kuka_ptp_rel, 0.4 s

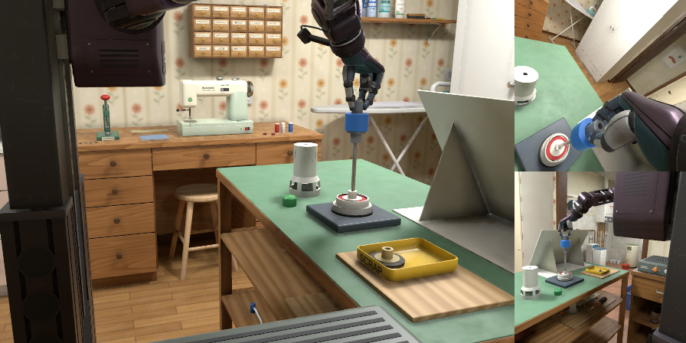R joints 107 42 -114 117 63 -50 61, 497 -69 241, 0 0 -100, 89 45 0, 14, tips 14 26 104, 20 53 105, 4 52 105, -8 36 47, -18 35 43. Torso joints 771. Base. Camera 93 -977 334, 21 95 -23, 98 -21 0

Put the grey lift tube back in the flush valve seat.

PTP_REL {A1 -7.09, A2 -0.55, A3 -0.97, A4 -1.31, A5 -9.07, A6 1.85, A7 3.72}
GRIP(0.3)
